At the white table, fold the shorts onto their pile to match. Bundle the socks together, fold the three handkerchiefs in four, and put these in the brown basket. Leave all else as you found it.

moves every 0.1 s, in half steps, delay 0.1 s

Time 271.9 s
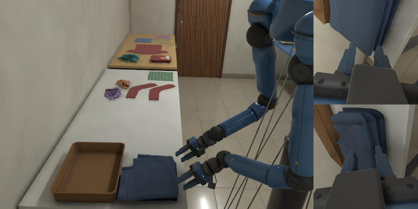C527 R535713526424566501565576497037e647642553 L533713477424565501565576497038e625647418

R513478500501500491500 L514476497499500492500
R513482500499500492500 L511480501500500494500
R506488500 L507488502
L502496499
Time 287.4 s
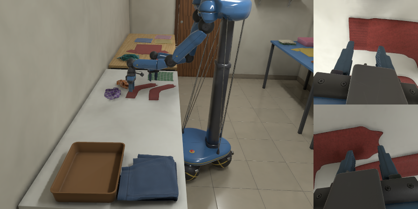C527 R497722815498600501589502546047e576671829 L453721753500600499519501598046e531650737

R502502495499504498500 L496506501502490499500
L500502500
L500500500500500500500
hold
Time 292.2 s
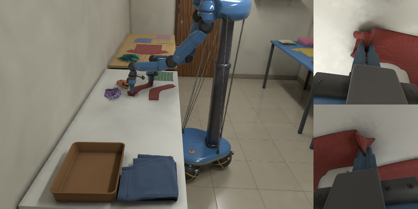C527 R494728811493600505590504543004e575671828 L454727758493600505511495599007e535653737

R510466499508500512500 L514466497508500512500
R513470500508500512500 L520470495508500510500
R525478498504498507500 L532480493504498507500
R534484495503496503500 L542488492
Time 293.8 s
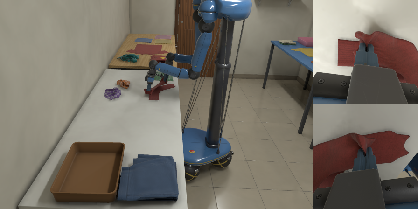C527 R526720807484598510586508551004e605672838 L490720751484598510503490599004e576672727

R527526497495500491500 L530526496494500489500
R525526498495500491500 L528526495495500491500
R525524498495500491500 L526526495495500491500
R522520497496500493500 L525522498496500493500
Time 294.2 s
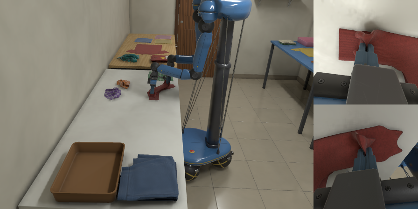C527 R531726806491599506586505551004e608671840 L496725750491599506502494600004e579672727

R515512499 L515514499
R504504501
hold
hold
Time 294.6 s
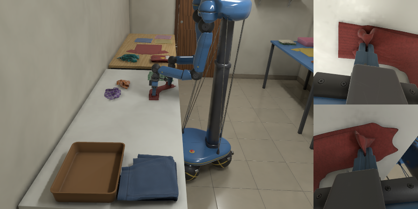C527 R535729806494600504586503551004e609671840 L500729749494600504502496600004e581672727

hold
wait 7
L502500499499500498500
R500504500497498499500 L500504500497500497500
R500510500496498495500 L498508501497500497500
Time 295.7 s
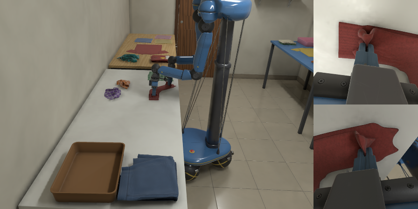C527 R535729806494600504586503551004e609671840 L500729749495600504502496600004e580672727

R498514501497500492500 L498512501496500495500
R498514501498500494500 L499516498496500495500
R498514501496500495500 L500514500498500494500
R500512500496500495510 L500512500498500494510
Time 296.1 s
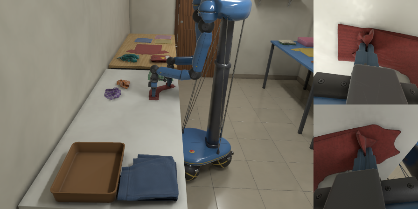C527 R534732806498600501586501551004e608671839 L499732749498600501502499600004e578672727

R503506501499500498507 L499508498499500496507
R505502502500500500513 L501504496500500500514
R508502504 L499502492
R508502504500500500514 L501502491500500500511
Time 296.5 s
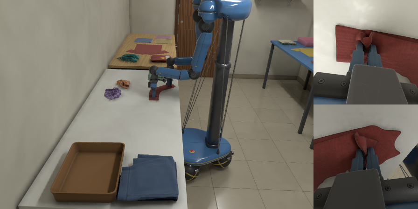C527 R535733806500600500586500551013e608671839 L499733749500600500502500600011e576671728

R506502504 L501502491
R506502506500500500519 L499502492500500500507
R508502504 L499502492
R508502504500500500506 L499502492500500500507
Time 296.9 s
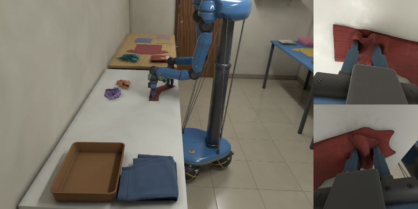C527 R536733807499600500586501551031e609671839 L499733747500600500502500600030e577672727

R508502504 L499502492
R506502504502500499507 L501502491500500500507
R508502504 L501502491
R508502504500500500507 L499504492500500500507
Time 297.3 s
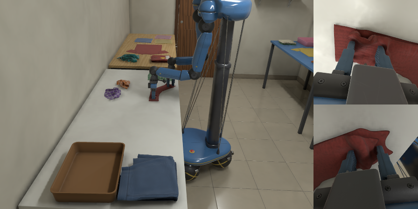C527 R537733808499600500586500551043e611670840 L499733745500600500502500600043e577672727

R508502504 L499502492
R506502504 L501502491
hold
R503500503501500497497
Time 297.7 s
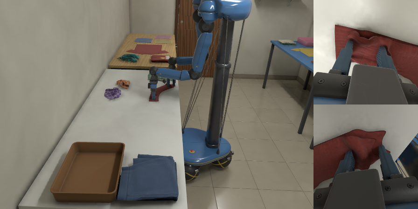C527 R539733809499600500586501551051e612670840 L499733744500600500502500600050e577672727

R503492501501500497490 L499494498
R502482499500500500497 L499482498
R500472500500500500490 L500472500
R500468500500500500508 L502468499
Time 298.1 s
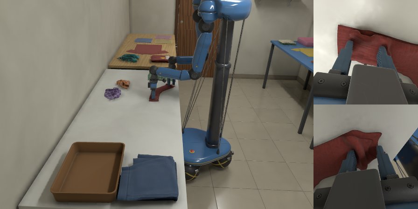C527 R539730809500600500586500551040e612670840 L499730744500600500502500600050e577672727

R500470500 L502472499
R500478500 L500478500
R500488500 L498486501
hold
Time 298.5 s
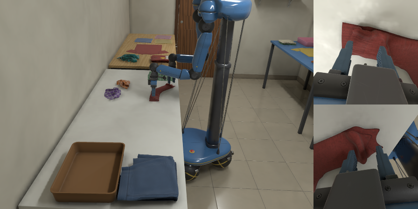C527 R539725809500600500586501551044e612670840 L499724744500600501502500600050e577672727

L500500500
hold
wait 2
R497502497500492500506 L500496487
R492504494500482500512 L500492470500500500503
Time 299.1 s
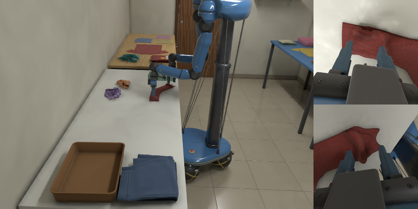C527 R539725809500600500586500551050e612670840 L499724744500600500502500600050e577672727

R490504491500480500500 L499490460500502500500
R492506490500482500500 L499490454499504498505
R496512495500488500500 L501488447
R498518501 L500484443498502501505
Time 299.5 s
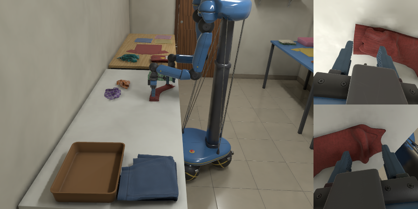C527 R537726807500600500578500562062e610671840 L499722736500600501504499600052e578672726

R501524502 L501484441498504501500
R500528500 L501486441500504500500
R500526500 L499486448
R500520500 L498488452498502501503
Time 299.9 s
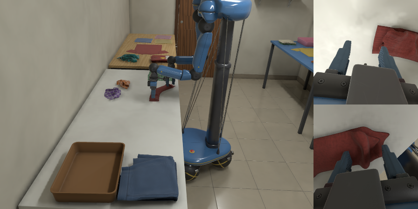C527 R537731807500600500577500564062e610671840 L499719723500600501506499600057e578672724

L498490458
R502504499500500500493 L500492468500502500500
R499504498 L500494483
R497504499501500497486 L500498494
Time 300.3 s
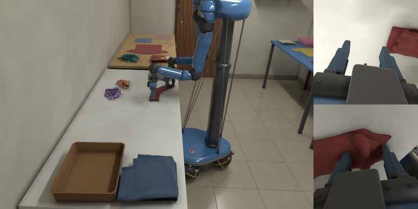C527 R537733807499600499577501564062e610671840 L499717713500600500507500600060e577672723

R497504499
R499504498502500499490
R499504498
R499504498501500497492
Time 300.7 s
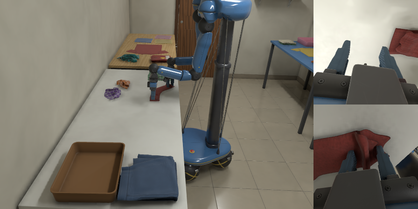C527 R536733806499600500577501564042e609671839 L499717713500600500508500600060e577672723

R497504497
R497504499499500498494
R497504499
R497504499502500499492
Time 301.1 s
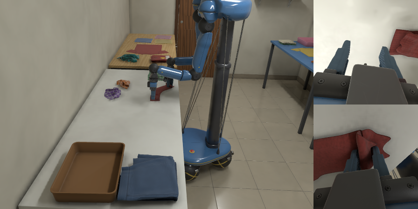C527 R535733806500600499577501564028e608671839 L499717713500600500508500600060e577672723

R497504497
R499504498502500499494
R497504499
R497504499499500498494
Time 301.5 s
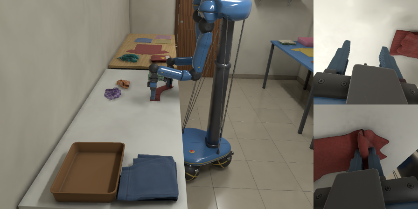C527 R535733805499600500577500564015e607671839 L499717713500600500508500600060e577672723

R497504497
R497504497
R497504497500500500495
R497504497
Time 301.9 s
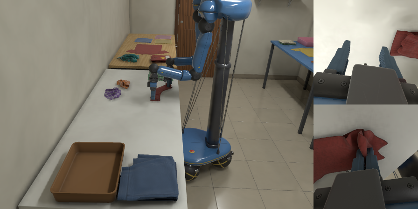C527 R534733805500600500577500564008e606671838 L499717713500600500508500600060e577672723

hold
hold
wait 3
L497500499
hold
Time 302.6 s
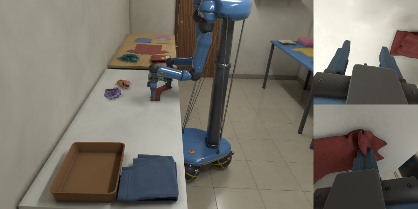C527 R533733804500600500577501564005e606671838 L499717713500600500508500600060e577672723

hold
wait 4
R497496497
R494486494
R490478491
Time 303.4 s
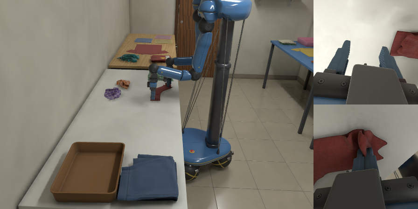C527 R533732804500600500577500564005e606671838 L499717713500600500508500600060e577672723

R490474491500498500500
R488472489
R487474487502498499500
R484476484503494497500
